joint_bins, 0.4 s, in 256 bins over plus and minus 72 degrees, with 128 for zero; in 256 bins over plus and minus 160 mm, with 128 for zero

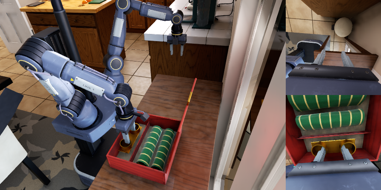R joints -4 11 -2 114 -23 58 14, 381 -236 64, 0 0 -100, 3 -100 0, 51. L joints 48 12 33 90 -27 76 -99, 406 416 133, 0 0 -100, 100 1 0, 53. Torso joints 384. Base. Camera 706 -702 719, -36 70 -62, 92 39 -9

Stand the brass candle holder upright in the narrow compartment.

130 134 126 132 125 117 130 176 128 128 128 128 128 128 128 123 128 128 128 128
